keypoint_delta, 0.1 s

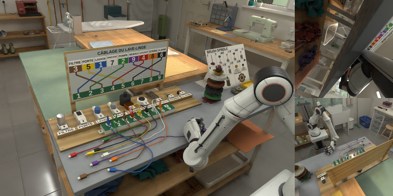R 355 719 915, 77 18 61, -61 -8 79, 2, tips 22 50 154, 26 82 156, 9 64 89, -14 61 79, -32 59 72. Base. Camera 727, 3 51 86, 100 -6 0

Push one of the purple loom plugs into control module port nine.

R502485502494514501500515494t504507497i502492496m500500501r499500501l500500500 B500500500
